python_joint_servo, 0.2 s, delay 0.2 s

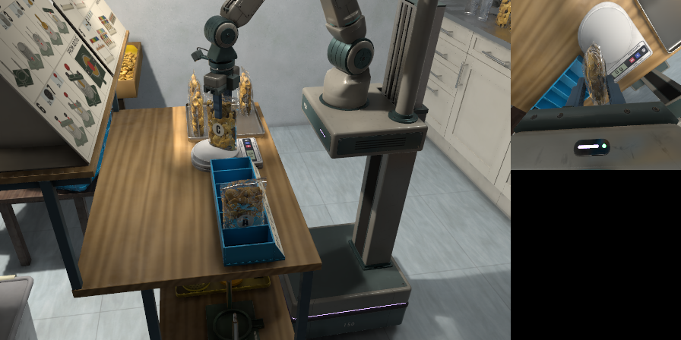R joints -19 21 1 114 -1 45 62, 482 150 195, 1 -1 -100, -65 -76 0, 35. Torso joints 595. Base. Camera 601 1286 747, -16 -82 -55, -98 18 1
arm.servo_j([-0.329, 0.363, 0.022, 1.983, -0.025, 0.793, 1.076])
arm.gripper.move(0.035)
torso.move(0.595)
base.move(0.000, 0.000, 0.000)

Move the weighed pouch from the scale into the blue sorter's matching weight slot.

arm.servo_j([-0.296, 0.370, 0.140, 1.961, -0.079, 0.818, 0.879])
arm.gripper.move(0.031)
